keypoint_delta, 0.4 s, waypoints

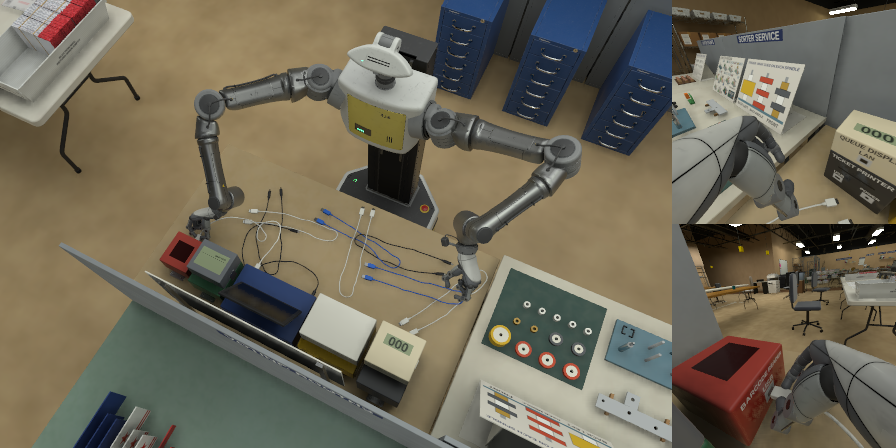R -619 1811 808, -23 78 -58, -93 -1 36, 3, tips 18 37 122, 19 64 122, 7 49 67, -11 47 59. L 284 1614 515, -44 85 -29, -55 0 83, 15, tips 16 -29 122, 18 -73 124, 7 -47 80, -11 -44 71. Base. Camera 1838, -5 90 43, 100 5 0

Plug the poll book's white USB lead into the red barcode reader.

R495500488495500500503500497t505537479i509464473m500500500r501500500 L500500499502501497497501505t500501500i500500500m500500500r500499500 B500500500
